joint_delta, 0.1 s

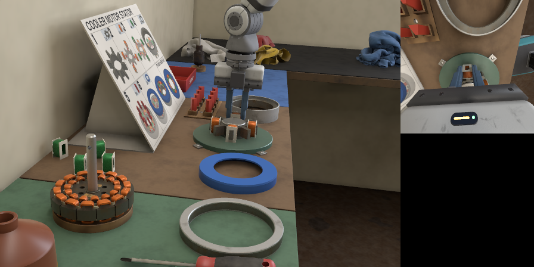R joints 36 42 101 0 36 63, 505 -321 43, 0 -1 -100, -99 15 0, 22. Torso joints 481. Camera 581 747 382, 1 -94 -34, -100 -2 5

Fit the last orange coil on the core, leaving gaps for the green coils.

R495500505504495502491
